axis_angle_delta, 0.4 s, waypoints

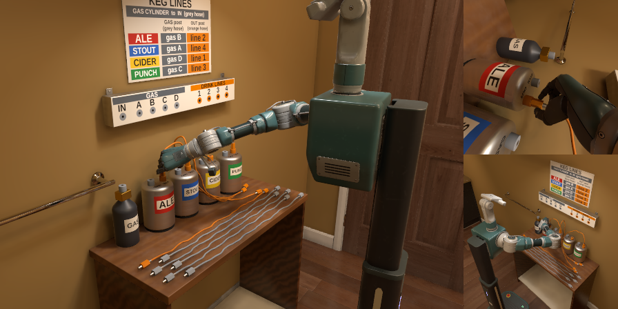R 706 -49 221, 76 -28 -59, 34 94 -1, 10, tips 12 31 123, 15 66 124, 7 46 62, -10 44 56, -22 42 50. Base. Camera -152 961 727, 46 -83 -32, -87 -49 1

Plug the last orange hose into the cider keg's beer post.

position: -3.0 1.4 1.5; rotation: -0.95 0.30 -0.01 0.9; gripper: 1.1; thumb: 0.2 -0.3 0.1; index: 0.0 0.0 0.1; middle: 0.0 -0.2 0.7; ring: 0.0 -0.1 0.4; little: 0.1 -0.2 0.5
base: -0.1 0.1 0.0
